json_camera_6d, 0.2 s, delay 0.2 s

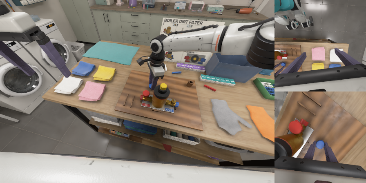R 92 -37 597, 0 61 79, -20 -78 60, 36. L -320 -69 340, 0 61 79, -100 -5 4, 128. Camera 488, 0 -61 -79
{"right": {"position": [0.092, -0.037, 0.597], "rotation": [-0.980, 0.157, -0.120, -0.198, -0.775, 0.600], "gripper": 0.036}, "left": {"position": [-0.320, -0.069, 0.340], "rotation": [-0.063, 0.790, -0.610, -0.998, -0.051, 0.038], "gripper": 0.128}}

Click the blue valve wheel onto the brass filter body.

{"right": {"position": [0.143, -0.061, 0.570], "rotation": [-0.980, 0.158, -0.122, -0.199, -0.774, 0.601], "gripper": 0.026}, "left": {"position": [-0.320, -0.069, 0.340], "rotation": [-0.061, 0.790, -0.610, -0.998, -0.049, 0.037], "gripper": 0.128}}
